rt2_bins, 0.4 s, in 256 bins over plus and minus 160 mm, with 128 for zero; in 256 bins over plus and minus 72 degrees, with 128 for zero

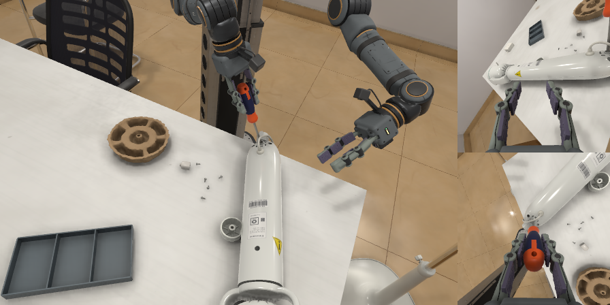R 372 -132 205, 19 34 -92, 34 -90 -26, 30. L 575 1 177, 17 -86 -48, -84 12 -52, 50. Camera 916 -405 683, -61 27 -74, 32 95 9

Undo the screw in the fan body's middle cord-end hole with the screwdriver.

0 128 129 125 127 127 130 252 128 128 128 128 128 128 135
